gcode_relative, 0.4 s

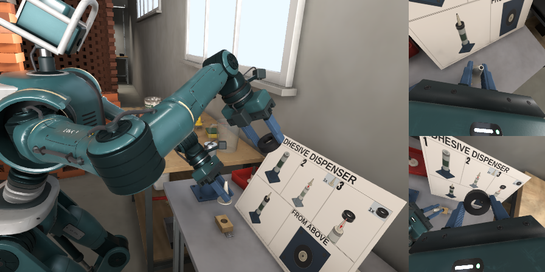R 556 -289 329, 61 -7 -79, 44 -79 42, 56. L 512 -179 108, 55 -44 -71, -63 -78 -1, 19. Base. Camera 235 -826 543, 27 90 -33, 96 -27 5

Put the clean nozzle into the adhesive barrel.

T1 G91 G1 X0.0 Y0.0 Z0.0 A0.0 B0.0 C0.0 S45.3
T2 G91 G1 X2.7 Y44.8 Z76.0 A-0.3 B-0.1 C4.3 S10.6
